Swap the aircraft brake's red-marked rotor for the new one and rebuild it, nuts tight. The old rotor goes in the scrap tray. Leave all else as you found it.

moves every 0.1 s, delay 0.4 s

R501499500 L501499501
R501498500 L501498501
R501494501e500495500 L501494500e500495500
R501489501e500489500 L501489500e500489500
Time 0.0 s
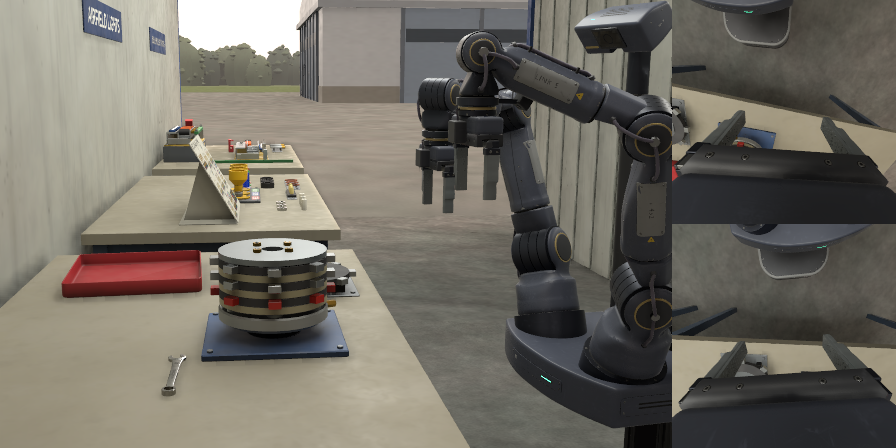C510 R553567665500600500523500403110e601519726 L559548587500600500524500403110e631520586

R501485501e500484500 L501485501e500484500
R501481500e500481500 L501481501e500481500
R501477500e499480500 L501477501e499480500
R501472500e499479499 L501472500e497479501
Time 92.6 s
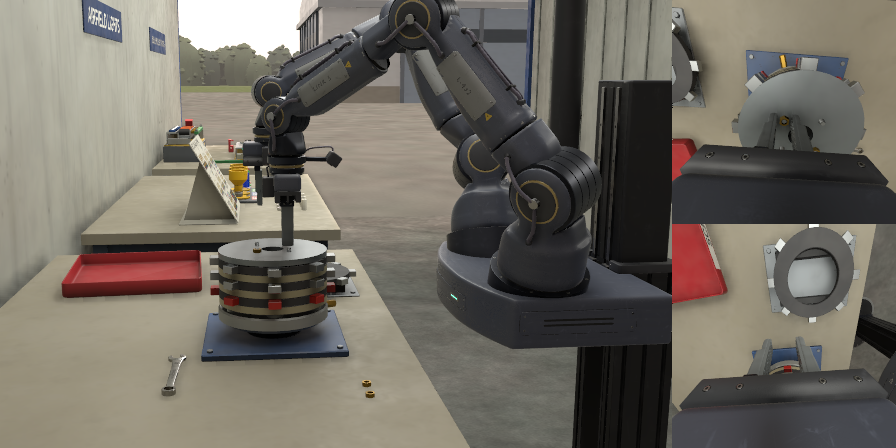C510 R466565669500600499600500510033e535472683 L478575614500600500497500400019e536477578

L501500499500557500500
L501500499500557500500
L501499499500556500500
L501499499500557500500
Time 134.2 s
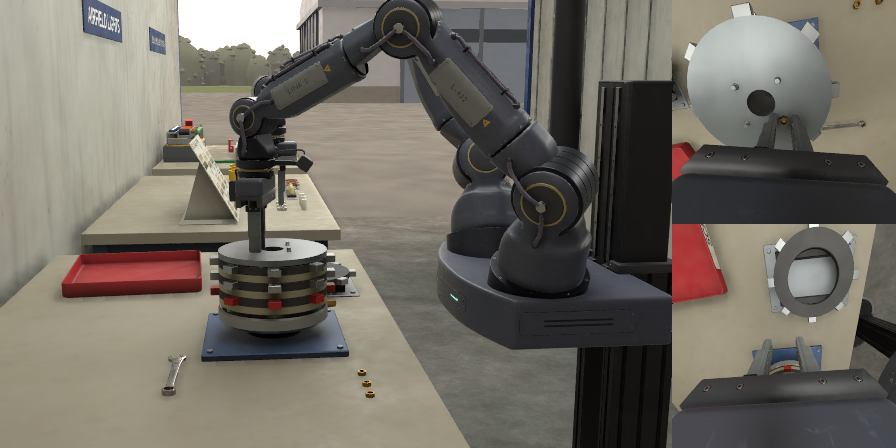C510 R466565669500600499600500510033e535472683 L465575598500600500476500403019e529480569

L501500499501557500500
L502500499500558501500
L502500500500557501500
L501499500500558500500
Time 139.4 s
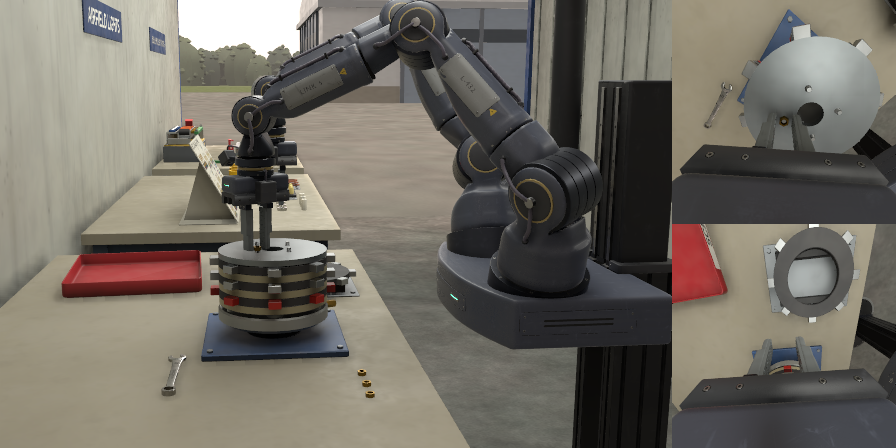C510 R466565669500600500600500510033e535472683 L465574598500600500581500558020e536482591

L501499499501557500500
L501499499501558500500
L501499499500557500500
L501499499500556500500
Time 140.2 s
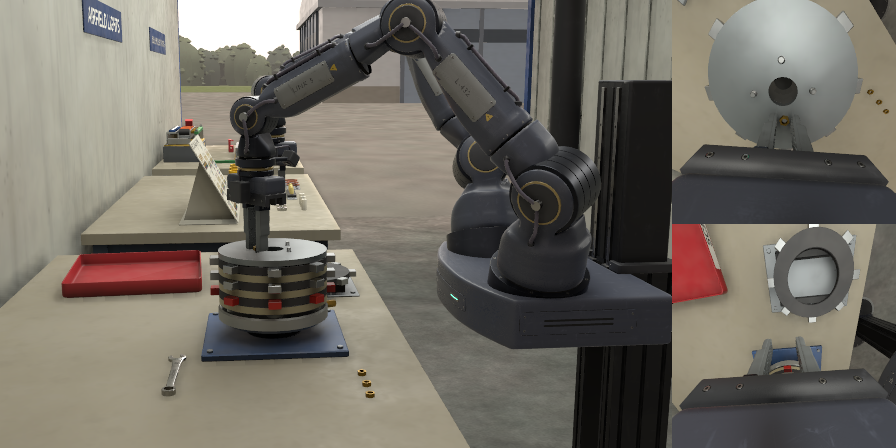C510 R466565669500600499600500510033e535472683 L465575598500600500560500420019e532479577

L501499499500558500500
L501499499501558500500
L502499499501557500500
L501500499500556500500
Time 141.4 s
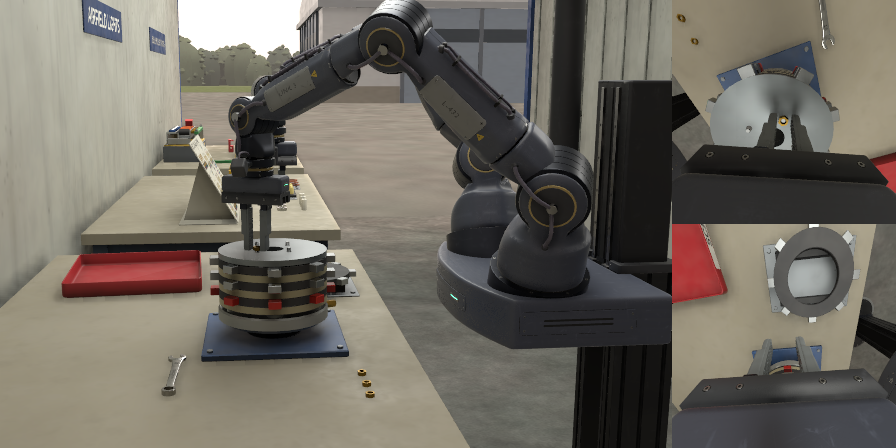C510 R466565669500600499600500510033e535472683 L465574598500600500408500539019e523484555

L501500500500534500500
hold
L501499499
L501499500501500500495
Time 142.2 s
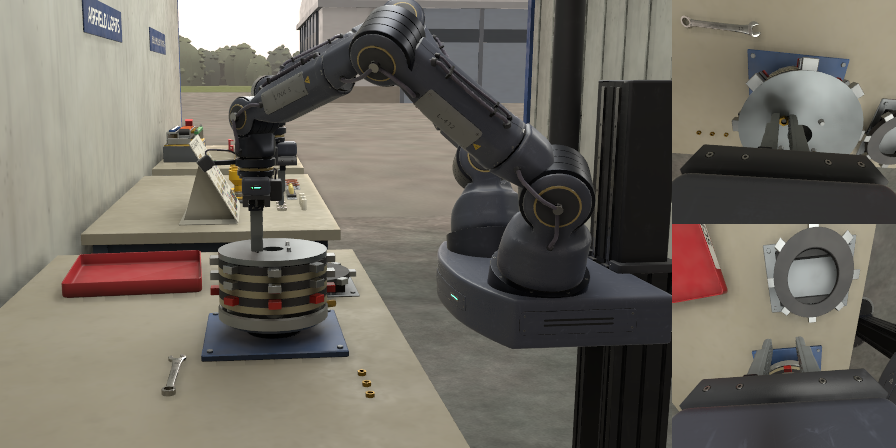C510 R466565669500600500600500510033e535472683 L465575598500600500490500599013e520488549

L501499500500445500500
L501499500500443500500
L501499500500442500500
L501499500500442500500
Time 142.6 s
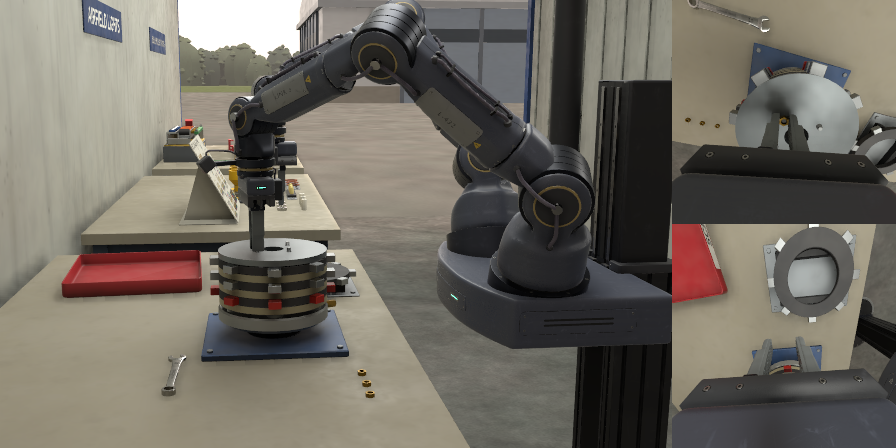C510 R466565669500600500600500510033e535472683 L465575598500600500464500593012e520487549

L501498500500443500500
L501498500500443500500
L501498500500442500500
L501498500500444500500
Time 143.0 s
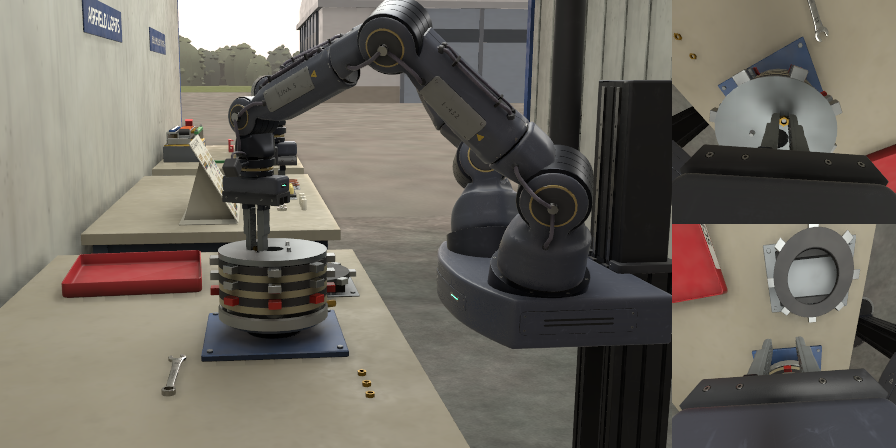C510 R466565669500600500600500510033e535472683 L465575598500600500406500534012e523484555

L501498500500443500500
L501498500500443500500
L501498500500443500500
L501498500500443500500
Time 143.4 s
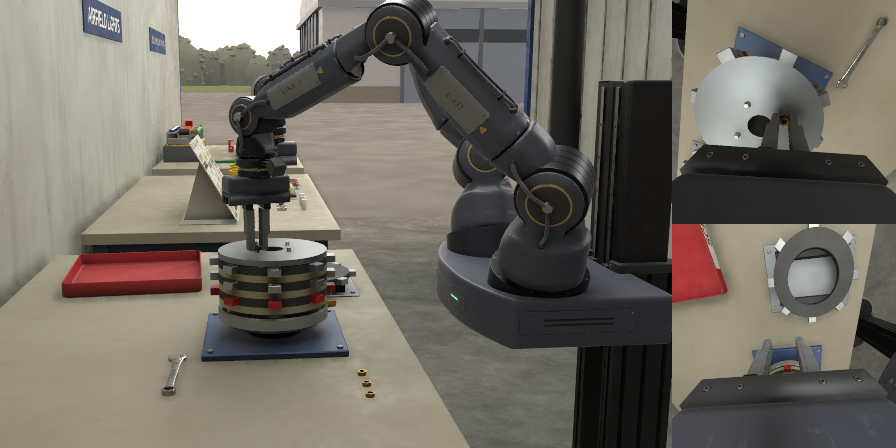C510 R466565669500600500600500510033e535472683 L465574598500600500414500449012e526481561

L501498500500442500500
L501498500500443500500
L501498500500443500500e507501521
L501498500500443500500
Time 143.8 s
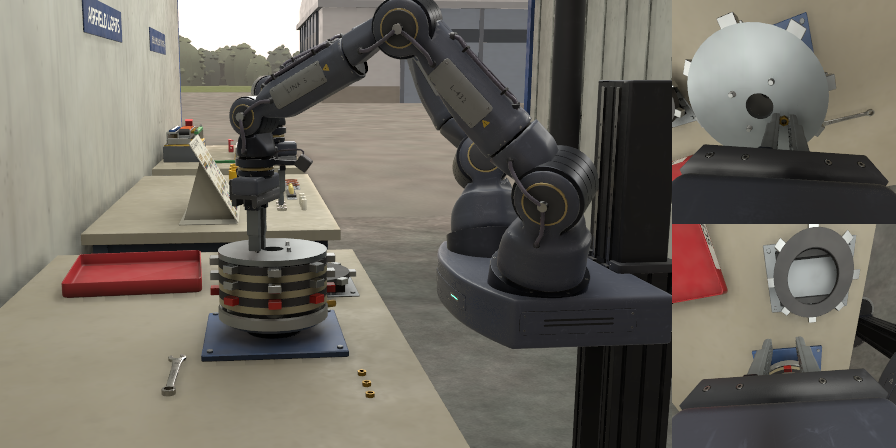C510 R466565669500600500600500510033e535472683 L465574598500600500483500401012e528480567

L501498499500443500500
L501498499500443500500
L501498499500443500500
L501498499500443500500
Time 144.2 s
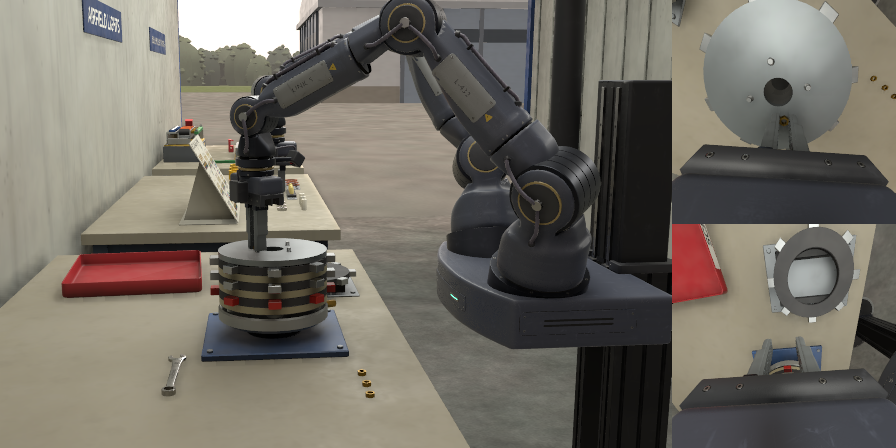C510 R466565669500600500600500510033e535472683 L465574598500600500565500424012e531479576

L501499499500443500500
L501500499499447500500
L501500499499467500500
L502499499500488500500
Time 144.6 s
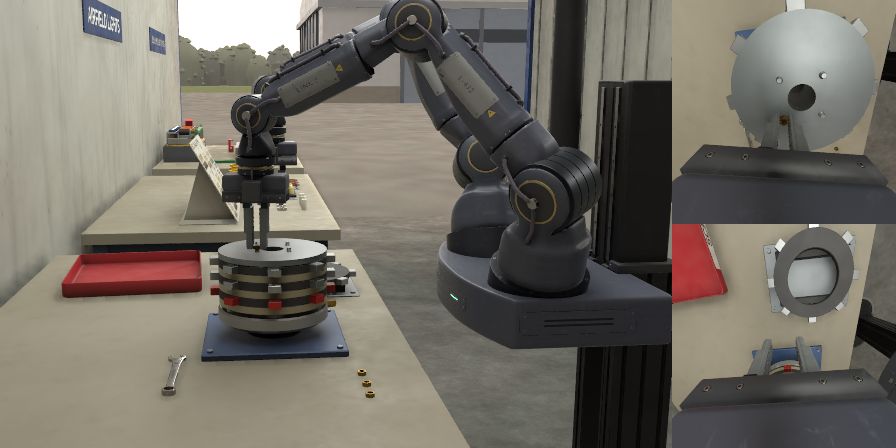C510 R466565669500600500600500510033e535472683 L465574598500600501600500501012e534480584

hold
hold
L501500499
hold
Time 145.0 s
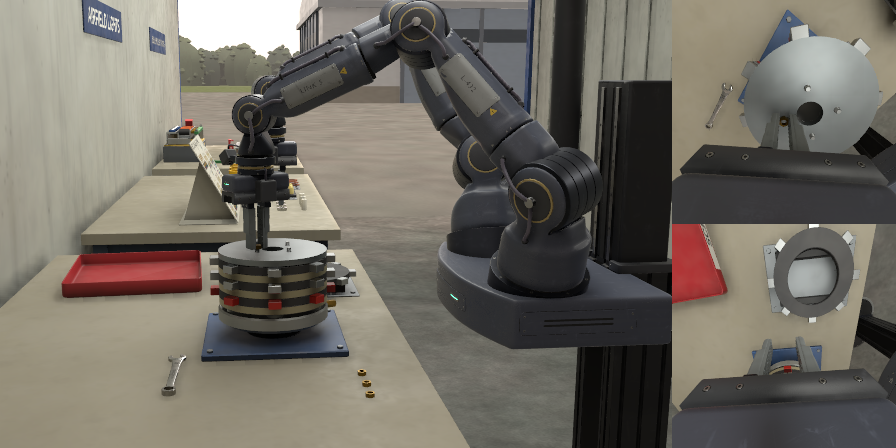C510 R466565669500600499600500510033e535472683 L465574599500600500581500559013e536482591

hold
L501500498
hold
hold
hold
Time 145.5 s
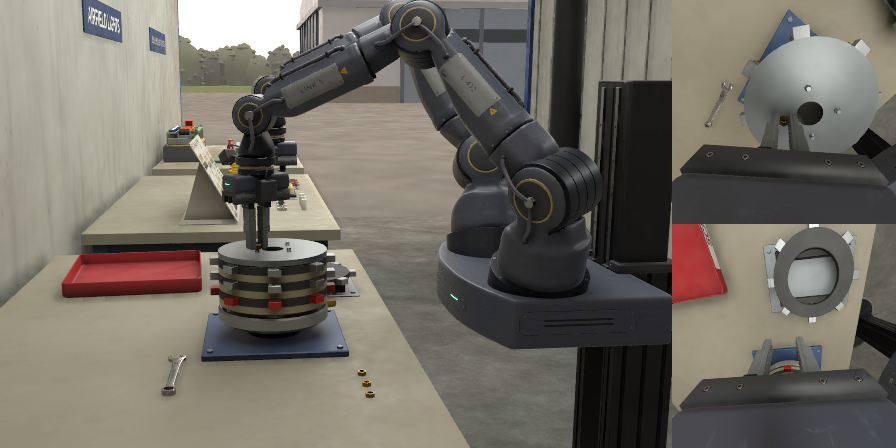C510 R466565669500600499600500510033e535472683 L465574598500600500581500559013e536482591

L502493499
L504488497500503500500
L514488491500515500500
L526492483500529500500
L535495476500540500500
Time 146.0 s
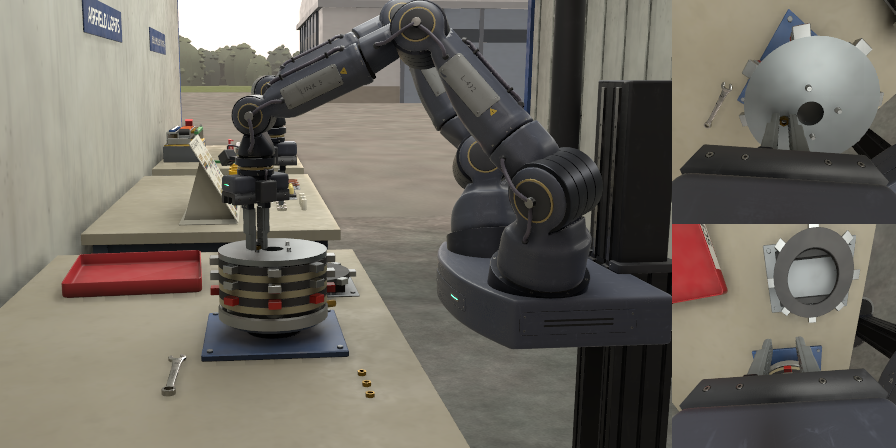C510 R466565669500600499600500510033e535472683 L465574598500600500581500559012e536482590

L541497473500547500500
L544499472500551500500
L544500471500551500500
L541501472500549499500
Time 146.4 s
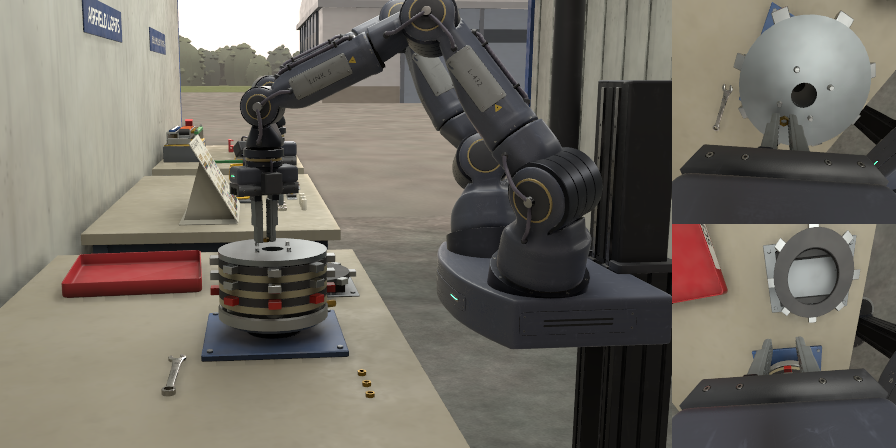C510 R466565669500600499600500510033e535472683 L471570594500600500592500539012e541476586

L540504473499550499500
L537512475499550500500
L533522478500549500500
L525533483500547499500
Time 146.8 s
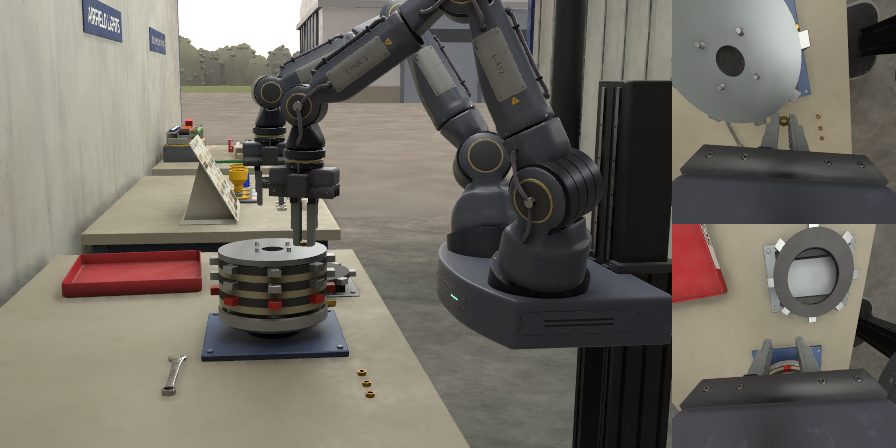C510 R466565669500600499600500510033e535472683 L489570582499600500594501466012e552465568

L517542489500543500500
L510548494500538500500
L504549498500531500500
L501549500500528500500
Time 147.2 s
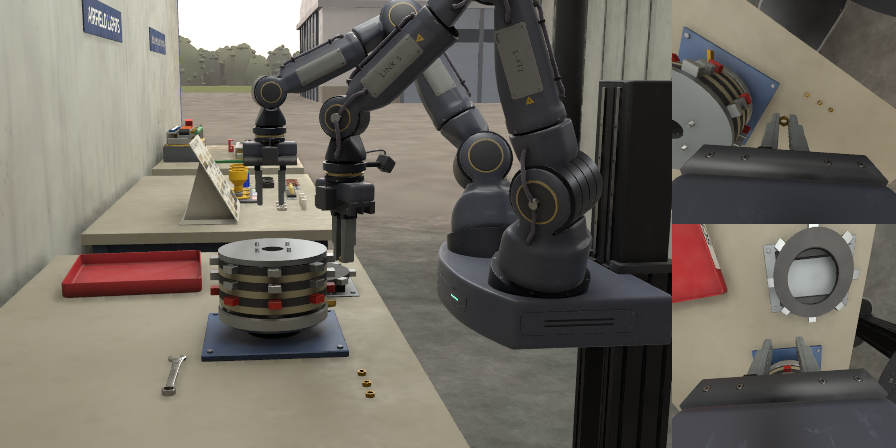C510 R466565669500600499600500510033e535472683 L505575571500600500544500410012e558462553

L501548500500526500500
L501541499500519501500
L501531499500510501500
L501519499500504501500
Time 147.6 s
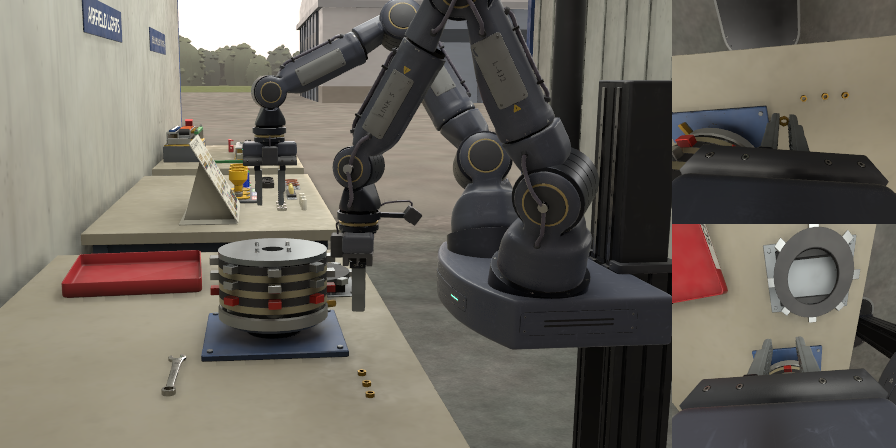C510 R466565669500600500600500510033e535472683 L509596568500600500488500401012e543468553

L501511499
L501504500500500500500
hold
hold
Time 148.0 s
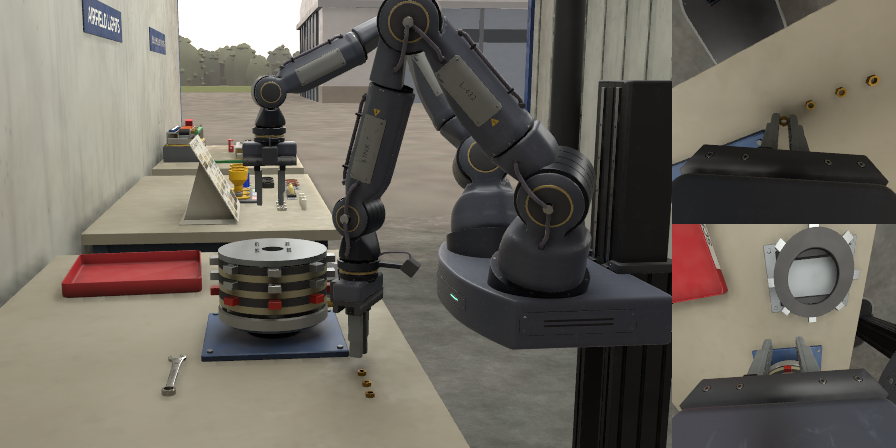C510 R466565669500600500600500510033e535472683 L510614568500600500460500408012e527480558

hold
hold
hold
hold
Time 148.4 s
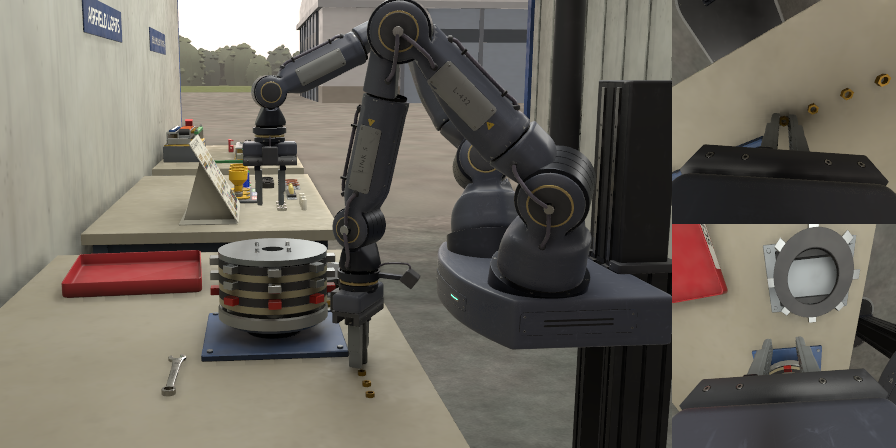C510 R466565669500600500600500510033e535472683 L510617568500600500459500409012e525482559

L501499500
hold
hold
L501499500500500500510
L501500500500500500509
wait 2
L500497499
L501488499
L501477499
L501465500
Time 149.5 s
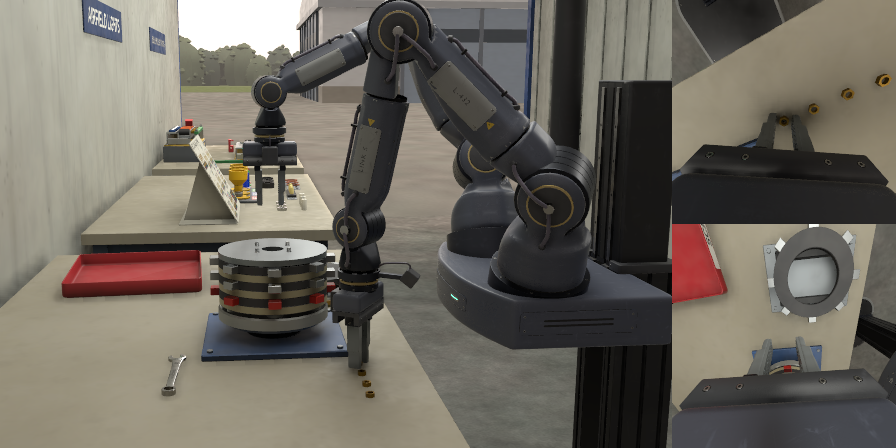C510 R466565669500600500600500510033e535472683 L510617569500600500459500409022e525482559

L501455500
L501451499
L500449500
L497451501500503500500
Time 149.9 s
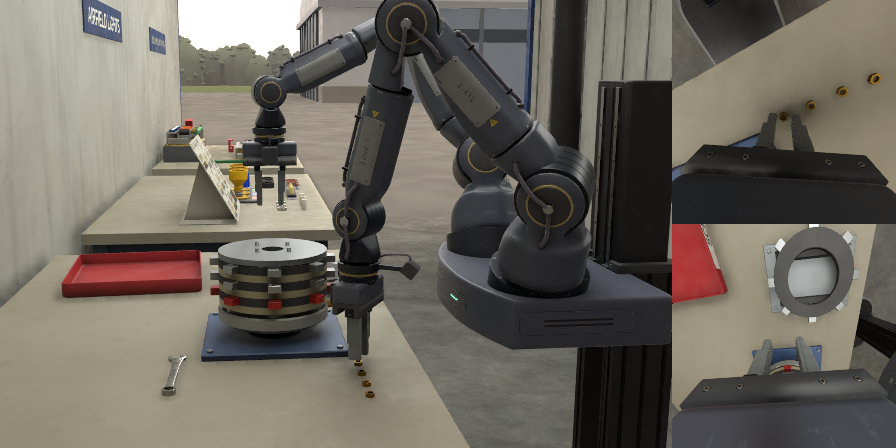C510 R466565669500600500600500510033e535472683 L510612568500600500459500409021e529478557

R501499498500499500529 L493451502501507500500
R502500490 L488461503502511500500
R503502480498500500500 L483470504502515500540
R504503469497500500500 L481482505501517500500
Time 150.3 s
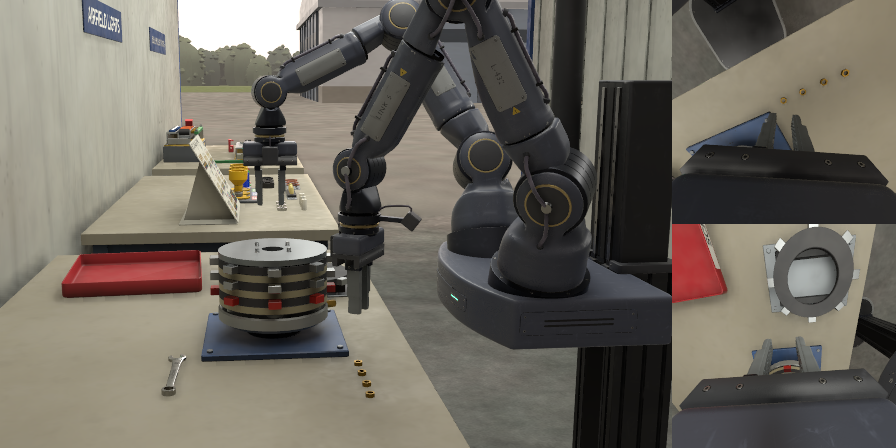C510 R466565669500600500600500510033e535472683 L509591568500600500459500409021e547466548

R504503461496500500500 L480487506502517501500
R505504456496500499500 L481492506502517501500
R505504455496500499500 L481495505502517501500
R505504457496500500500 L481498505502517501500
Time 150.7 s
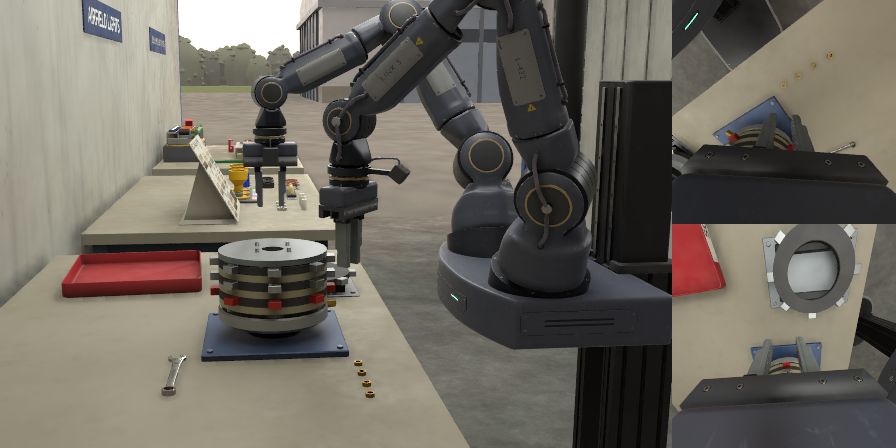C510 R466566664500600498599500511037e534472682 L504573570500600502445502416021e557463541

R505503462496500500500 L481499505502517502500
R504504473497500500500 L482499506502517502500
R502505483 L482499506502517502500
R502504493499500500500 L481500506502516502500
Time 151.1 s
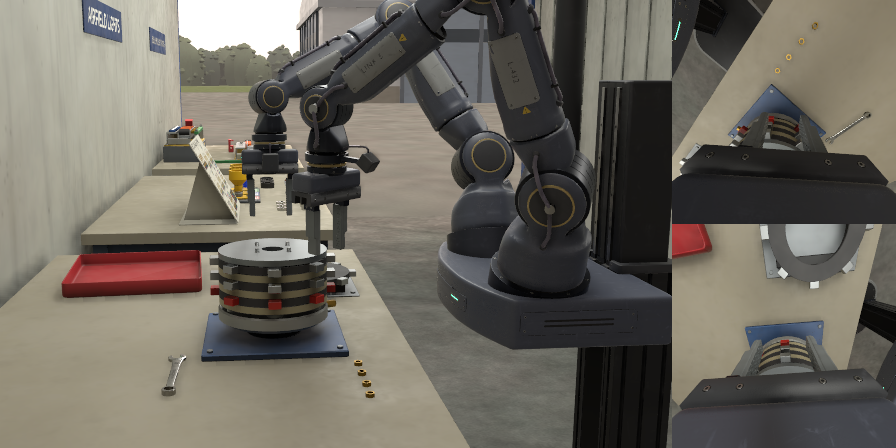C510 R468568646501600493599499511062e531473678 L495569572500600505425503434051e552465541

L481500505502516502500
L481499505502517502500
R501499500 L482499505502517502500
L485502505501514502500
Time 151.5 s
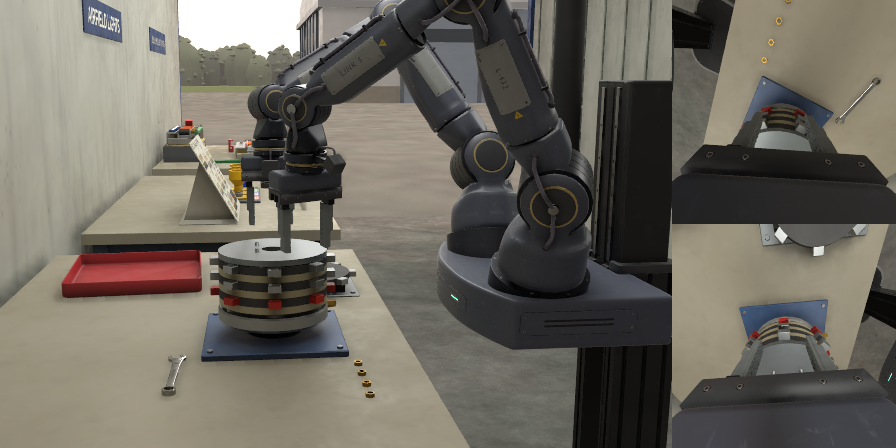C510 R469570634501599489599500511062e528474674 L487569575499600508410503456061e546468541

L488504504501510502500
L494503502501505501500
L499501500500502501500
hold
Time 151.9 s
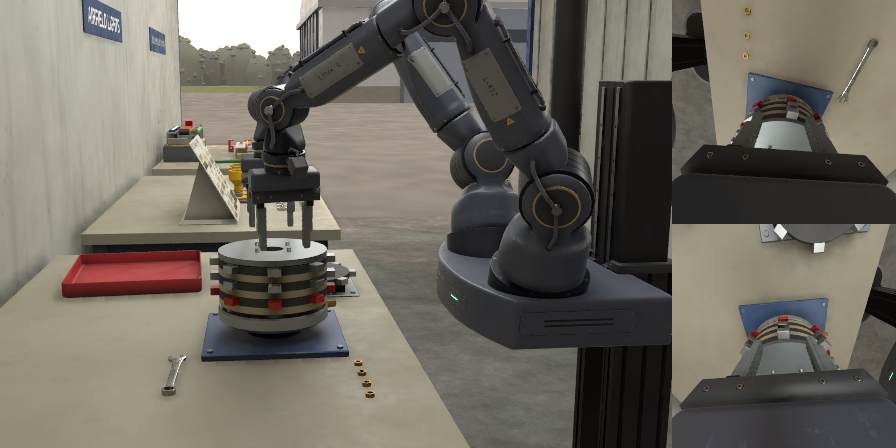C510 R469571633501599488599500511062e528474674 L478569577500599511402502480061e539472540

L502499500
hold
hold
hold
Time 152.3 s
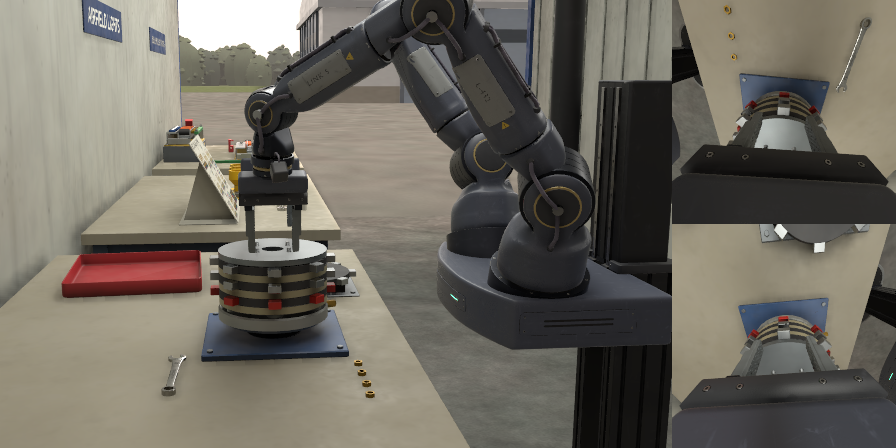C510 R469571633501599488599500511062e528474674 L474571578499599512401500490061e536474540

R501500500
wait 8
R501506500 L501506500
R500513500 L501514500
R500516500 L501516500
R501513499 L501513500
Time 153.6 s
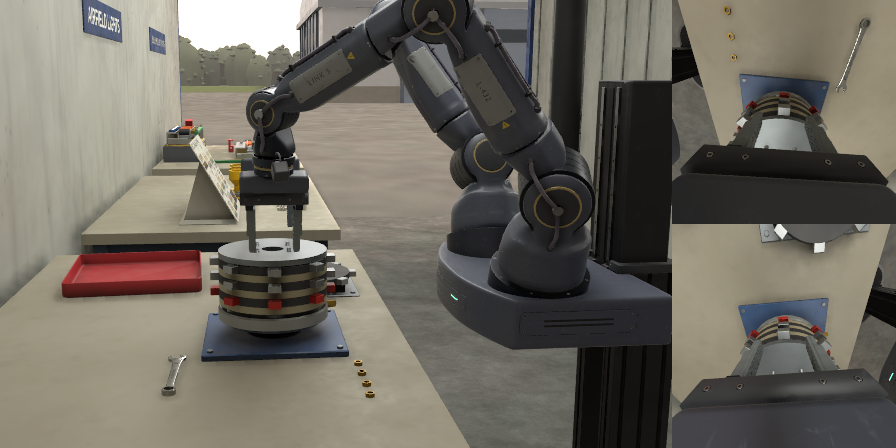C510 R469571633501599488599500511062e528474674 L474571578499599512401500490061e536474540

R503507495 L501508505
R503502490 L500502510e495502509
R502500488 L499499512e496501510
R502499488 L500499512
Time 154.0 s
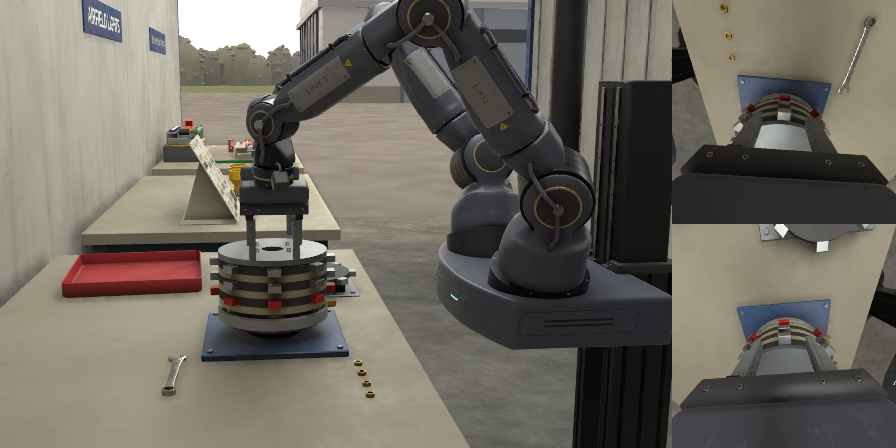C510 R468576633501599488599500511062e525476674 L474575579499599512401500490061e534475541

R502499487 L500499513502500500500
hold
hold
R502494487 L500493513
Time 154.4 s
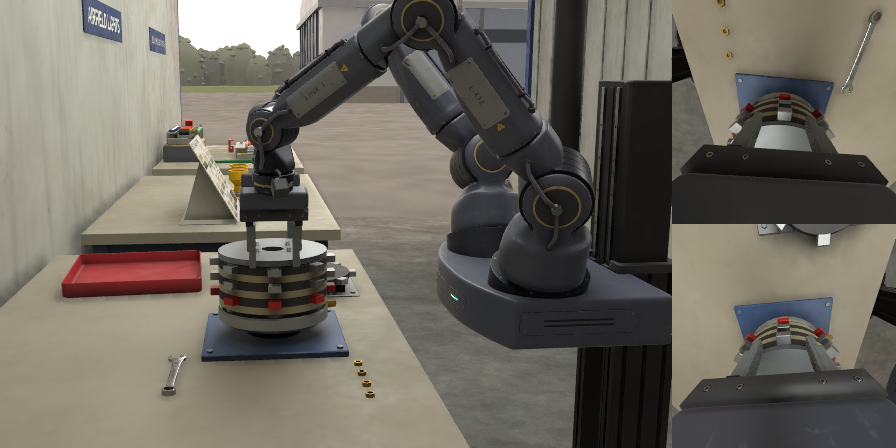C510 R469578631501599489599500510062e524476672 L474578581499599511401500490062e533476543

R502488487 L500487513
R503482487 L500482513
R504479485 L501479511
R507478476 L504478501
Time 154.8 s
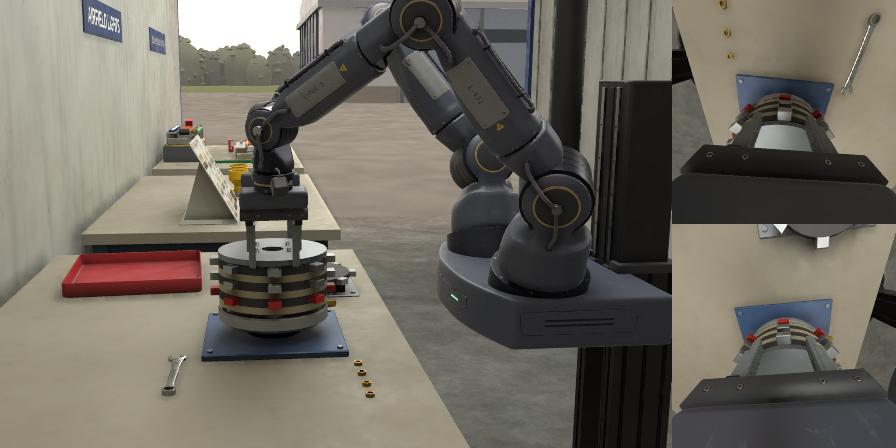C510 R469578631501600491599500510062e524476671 L474578581500600509401501489062e532476544

R511479464 L508479490
R516486451 L513486477
R519493442 L516492467
R521496437 L518496462
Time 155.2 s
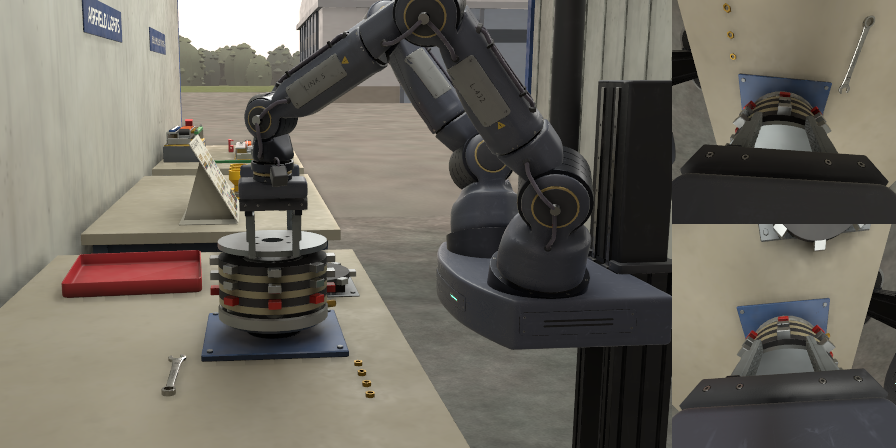C510 R469572631501600492599500510062e526474672 L474573580500600509401501490062e535475544

R521496436 L519496462
R521496438 L518496464
R521495438 L518497463
R521495437 L518498463
